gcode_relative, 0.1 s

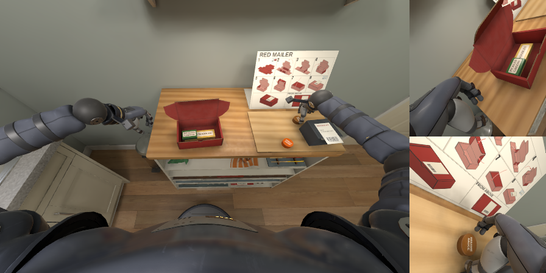R 611 -522 934, -10 -22 -97, 92 -40 0, 62, tips 15 8 124, 24 85 126, 7 86 125, -10 40 66, -22 39 59. L 470 255 1022, 0 0 -100, -91 42 0, 26, tips 15 -26 125, 24 -67 125, 6 -68 125, -10 -40 66, -22 -39 60. Base. Head 0 57. Camera 120 0 1495, 54 0 -84, 0 -100 0

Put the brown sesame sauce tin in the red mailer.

T1 G91 G1 X0.8 Y-0.3 Z-4.8
